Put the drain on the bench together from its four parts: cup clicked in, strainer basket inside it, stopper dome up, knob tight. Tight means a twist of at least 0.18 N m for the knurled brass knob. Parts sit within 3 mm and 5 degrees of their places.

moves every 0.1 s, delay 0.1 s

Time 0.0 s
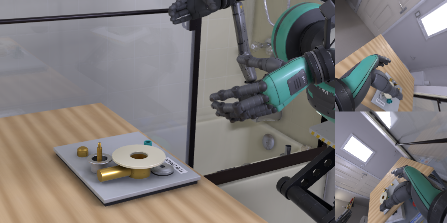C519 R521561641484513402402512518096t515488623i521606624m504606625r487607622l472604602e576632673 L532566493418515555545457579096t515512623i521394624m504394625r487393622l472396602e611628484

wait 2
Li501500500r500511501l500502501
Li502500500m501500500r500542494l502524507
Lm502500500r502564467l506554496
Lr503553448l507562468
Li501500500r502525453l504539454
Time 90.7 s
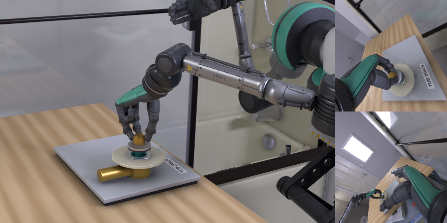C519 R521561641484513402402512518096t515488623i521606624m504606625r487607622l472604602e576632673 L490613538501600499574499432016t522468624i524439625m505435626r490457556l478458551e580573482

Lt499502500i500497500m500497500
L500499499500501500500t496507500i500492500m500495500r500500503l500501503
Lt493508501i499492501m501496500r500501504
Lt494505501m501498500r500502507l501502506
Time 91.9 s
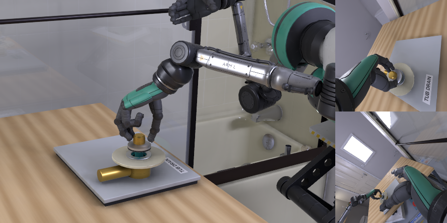C519 R521561641484513402402512518096t515488623i521606624m504606625r487607622l472604602e576632673 L490613538500600500598500483031t515476625i524431626m506430625r490459565l478460559e581567481

hold
hold
L501499500
Lt500496500i500503500m500503500
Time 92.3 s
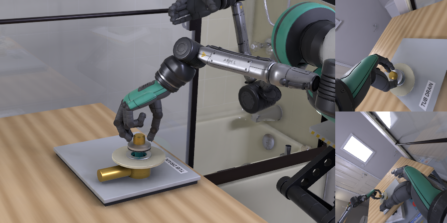C519 R521561641484513402402512518096t515488623i521606624m504606625r487607622l472604602e576632673 L489613538500600500600500494031t515476625i524431626m506430625r490460566l478460559e580565482

Lt500494500i500505500m500505500
L501500500500500499500i500505500m500505500
Lt499495500i500506500m500505500
Lt499495500i500503500m500500499
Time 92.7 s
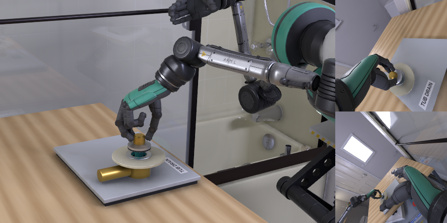C519 R521561641484513402402512518096t515488623i521606624m504606625r487607622l472604602e576632673 L490612538500600500600500494022t516471625i524435626m506433626r490460566l478460559e580565482

Lt500499499m500502499
Lt501488496i499507498m500508497r500500499l501500499
Lt503476491i498513496m499514495r500500497l501500498
Lt503471488i497516494m499517493
Lr500500497l500500497
L501500500500501500500t503471488r500500497
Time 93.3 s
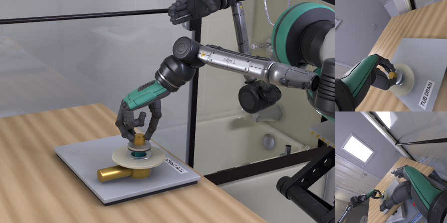C519 R521561641484513402402512518096t515488623i521606624m504606625r487607622l472604602e576632673 L490613538501600500600499494017t515468624i524438625m506435625r490460563l479460557e580565482

Lt504469487i498516494m500518493l500500498
L500499499500502500500r500500497l501499498e502496499
L500499499500504500500l501499498
L500499500500508500500r500499497l500499498
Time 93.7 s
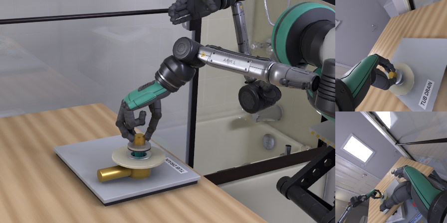C519 R521561641484513402402512518096t515488623i521606624m504606625r487607622l472604602e576632673 L490613538501600500600499492016t515468624i524438625m506435626r490460561l479460555e580564482

L501500500500513500500
L501500500500516500500t502469486m499517492r500499498l500500498
L501500501500518500500
L501500501500518500500
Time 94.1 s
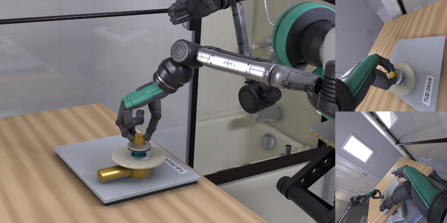C519 R521561641484513402402512518096t515488623i521606624m504606625r487607622l472604602e576632673 L490613537501600500597499477016t518468624i525438625m506436626r490459558l479459553e581566481

L501499501501519500500t498470486i496517493r499499499l500499499
L501500502501519500500
L501499502500518500500
L501499501500517501500t495474489i498515495m500514494r500498499
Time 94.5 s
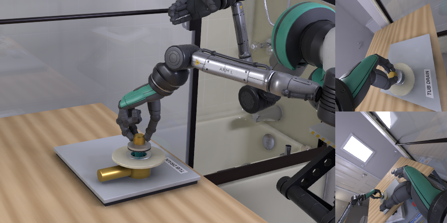C519 R521561641484513402402512518096t515488623i521606624m504606625r487607622l472604602e576632673 L490613538501600500587499450015t521467623i523438625m506436625r490459557l478458551e581570480

L501499501500517500500t494471487i498517494m500516493
L501499501501513500500
L500499500500507500500t492472487
Li499515494
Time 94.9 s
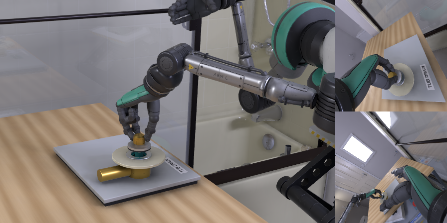C519 R521561641484513402402512518096t515488623i521606624m504606625r487607622l472604602e576632673 L490613538501600500576499435013t522466623i523439625m506436625r490457556l478458551e580572481

hold
hold
L500498499500501501500t494486495i498506498m500509496
L499498499500502501500t500501500i499499500m500501500
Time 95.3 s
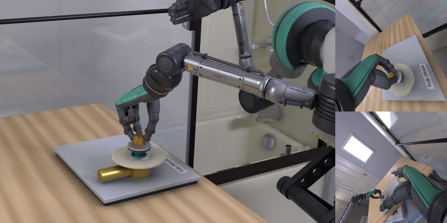C519 R521561641484513402402512518096t515488623i521606624m504606625r487607622l472604602e576632673 L490613538501600499575499434012t522466623i524441624m506436625r490457556l478458551e580572481

L499498499500502500500i499498500m500499500
L499498499500502500500t500501500i499498500m500499500e499497501
L500499499500502500500t499501500i499498500m500498500e500497500
Lt499502500i500497500m500498500
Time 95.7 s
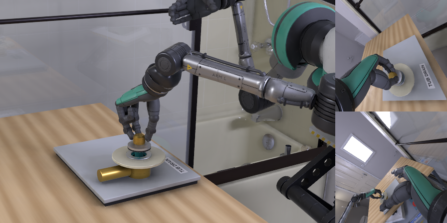C519 R521561641484513402402512518096t515488623i521606624m504606625r487607622l472604602e576632673 L490612538500600499573499432018t523468624i523438625m506434626r490457556l478458551e580572482

L500499499500501500500t496507500i500493500m500494499r500502504l500501503
Lt493508500i500492500m500496499r500501503
Lt493507501i500495501m500498500r500502507l501502506
Lt496503500
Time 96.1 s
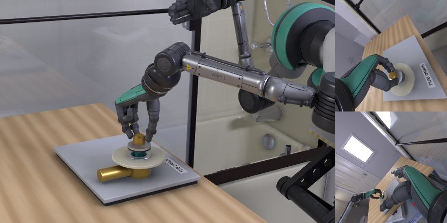C519 R521561641484513402402512518096t515488623i521606624m504606625r487607622l472604602e576632673 L490612537500600499572499431030t518475624i523430625m506429625r490458559l478459554e580572482

Lt498500500i500501500m500501500r500500504l500500503
L500500500500490500500r500500502l500500502
L500500500500471500500r500500502l500500502
L500499500500456500500l501501502
